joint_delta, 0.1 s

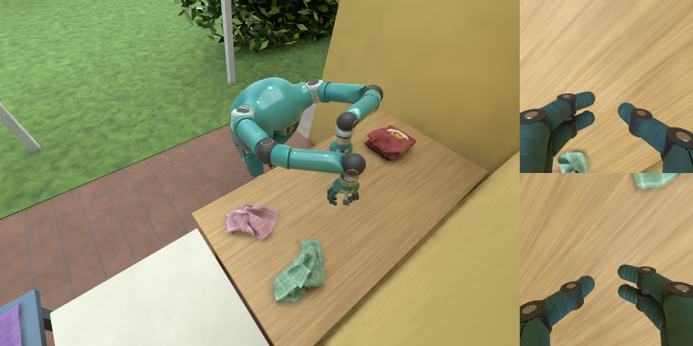R joints 131 47 -75 52 -74 99 -10, 651 -127 972, -1 15 -99, -69 -72 -10, 24, tips 0 -21 146, 12 20 146, -12 20 146. L joints 139 42 -79 87 -77 93 123, 522 -13 970, 14 0 -99, 67 73 10, 24, tips 0 21 146, 12 -20 147, -12 -20 147. Torso joints 336. Base. Camera 904 -703 1763, -52 38 -76, 56 83 2

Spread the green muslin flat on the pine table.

R500501500501500500500500t500500500i500500501m500500500 L500499500500500500500501t500500500i500499501m500500500 B506468499
